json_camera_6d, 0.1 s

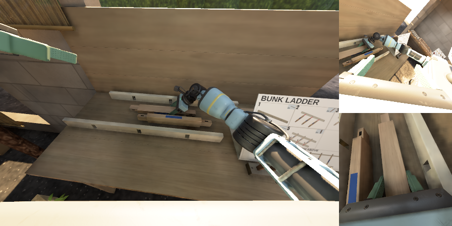R 10 -16 702, -65 44 61, 11 -74 66, 56. L -197 -102 198, 88 13 46, 39 34 -85, 110. Base. Head 0 48. Camera 532, 0 -67 -74
{"right": {"position": [0.010, -0.016, 0.702], "rotation": [-0.747, -0.502, -0.435, 0.114, -0.742, 0.660], "gripper": 0.056}, "left": {"position": [-0.197, -0.102, 0.198], "rotation": [0.266, -0.931, -0.250, 0.393, 0.341, -0.854], "gripper": 0.110}, "base": [0.000, 0.000, 0.000], "head": [-0.002, 0.839]}

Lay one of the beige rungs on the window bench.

{"right": {"position": [0.005, -0.032, 0.678], "rotation": [-0.745, -0.517, -0.422, 0.119, -0.725, 0.678], "gripper": 0.046}, "left": {"position": [-0.199, -0.090, 0.220], "rotation": [0.354, -0.885, -0.304, 0.364, 0.430, -0.827], "gripper": 0.070}, "base": [0.000, 0.000, 0.000], "head": [-0.003, 0.839]}
